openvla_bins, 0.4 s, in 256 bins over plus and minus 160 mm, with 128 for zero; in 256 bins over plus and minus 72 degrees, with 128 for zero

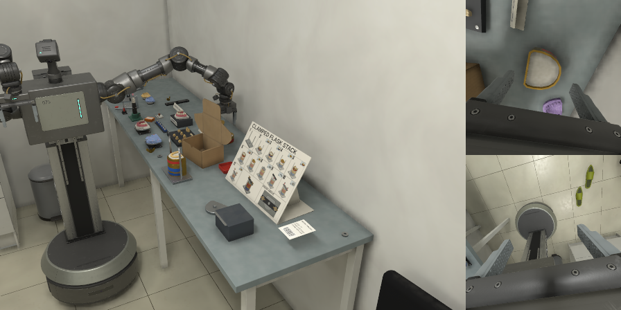R -879 -140 1769, 1 89 46, -89 21 -39, 110. L -39 -172 2361, 0 89 46, 88 -22 42, 95. Base. Camera 1039, -1 -89 -46

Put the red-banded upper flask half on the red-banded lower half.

128 128 128 128 128 128 255 128 132 130 128 128 128 220 128 128 128
